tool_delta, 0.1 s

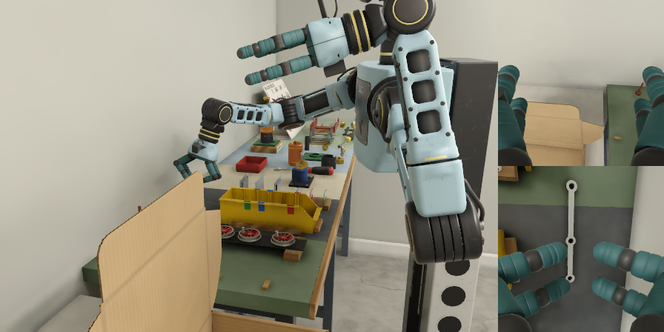R -167 406 1191, -34 93 -17, -92 -29 26, 20, tips 19 -18 109, 19 18 109, -19 18 109, -19 -18 109. L 13 41 683, -94 29 17, 19 4 98, 112, tips 19 66 131, 19 -66 131, -19 -66 131, -19 66 131. Base. Camera 1366, 0 28 96, 100 1 0

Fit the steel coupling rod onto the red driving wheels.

R485491543516485509501t500500500i500500500m500500500r500500500 L500500500500500500500 B500500500
